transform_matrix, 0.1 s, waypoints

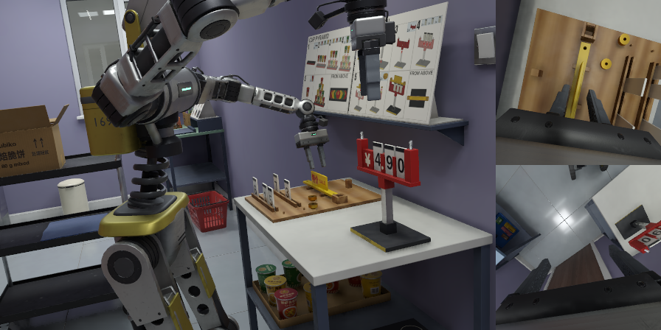R 516 -230 407, 0 0 -100, 0 100 0, 110. L 400 524 112, 15 -31 -94, -90 -44 0, 34. Base. Camera 433 -1058 465, -17 96 -20, 98 15 -11
right matrix: -1.000 0.000 0.001 0.516 0.000 1.000 0.000 -0.230 0.000 0.000 -1.000 0.407; gripper: 0.110
left matrix: 0.418 -0.896 0.153 0.400 -0.842 -0.445 -0.306 0.524 0.342 -0.001 -0.940 0.112; gripper: 0.034
base: 0.000 0.000 0.000

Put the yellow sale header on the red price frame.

right matrix: -1.000 0.000 0.000 0.516 0.000 1.000 0.000 -0.229 0.000 0.000 -1.000 0.407
left matrix: 0.418 -0.895 0.153 0.400 -0.842 -0.445 -0.306 0.525 0.342 -0.001 -0.940 0.070
